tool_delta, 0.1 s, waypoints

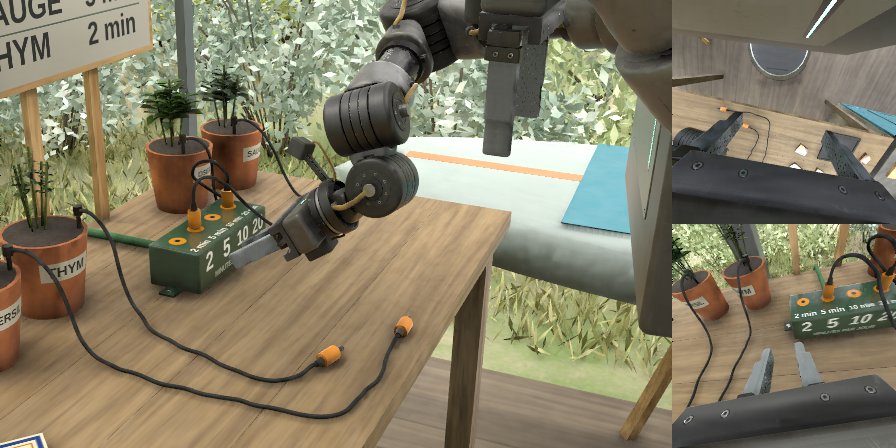R -104 478 1046, -80 55 24, 28 0 96, 31. L 150 202 711, 0 100 0, -37 0 -93, 110. Camera 562, 1 39 92, 100 -2 0

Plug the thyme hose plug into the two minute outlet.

R465423448539451460500 L499500500500500498500
